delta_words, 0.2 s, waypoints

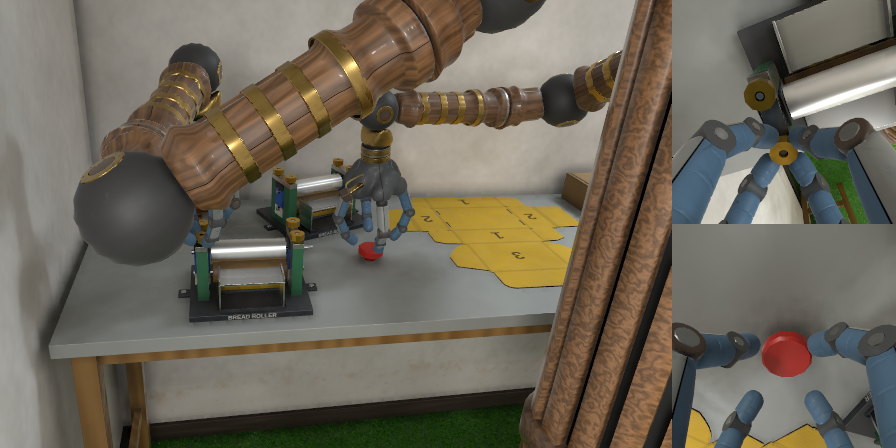R 115 535 1126, 7 99 10, -19 -8 98, 68, tips 0 -43 179, 44 0 179, 0 44 179, -44 0 179. L -208 453 919, 0 100 0, 80 0 60, 21, tips 0 20 179, 20 0 179, 0 -20 178, -19 0 179. Base. Camera 594, 3 41 91, 100 -6 0

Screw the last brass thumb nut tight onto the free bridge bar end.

R near 1 open 1t500500500i500500500m500500500r500500500 L up 1 cw 48 close 15t500483490i473501484m500523486r524499485 B500499500
